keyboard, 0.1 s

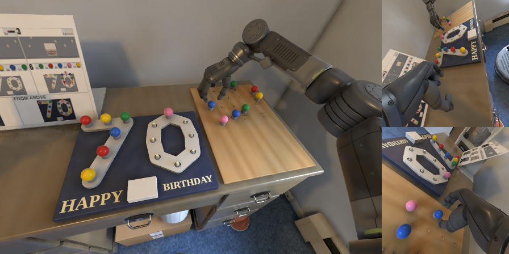R 106 350 455, 0 100 0, -97 0 -24, 37, tips 15 21 124, 23 73 126, 6 73 125, -10 40 66, -21 40 60. L -408 258 118, 0 100 0, -74 0 -68, 32, tips 16 -15 108, 16 -79 109, 6 -44 74, -10 -40 66, -21 -39 59. Base. Head -15 33. Camera 411, 6 75 66, 100 -8 0

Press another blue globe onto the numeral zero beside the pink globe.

-
